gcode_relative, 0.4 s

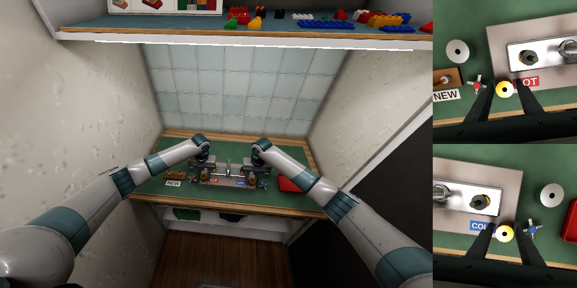R 639 -134 64, 0 0 -100, -2 -100 0, 50. L 641 124 64, 0 0 -100, -1 -100 0, 50. Base. Camera 139 8 821, 71 7 -70, 9 -100 0

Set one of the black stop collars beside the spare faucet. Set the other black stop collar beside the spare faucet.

T1 G91 G1 X0.6 Y0.7 Z30.5
T2 G91 G1 X0.7 Y-0.2 Z31.1 A-0.3 B0.0 C0.0 S49.8
